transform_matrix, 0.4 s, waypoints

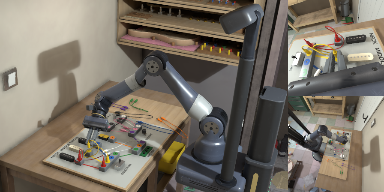R 556 237 79, -14 78 -60, 98 19 1, 11. Base. Camera -272 1505 1035, 37 -82 -43, -90 -43 5
matrix: -0.118 0.982 -0.145 0.556 0.591 0.187 0.785 0.237 0.798 0.008 -0.603 0.079; gripper: 0.011
base: 0.000 0.000 0.000

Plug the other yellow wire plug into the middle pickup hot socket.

matrix: -0.114 0.982 -0.147 0.557 0.578 0.186 0.795 0.238 0.808 0.006 -0.589 0.077; gripper: 0.000
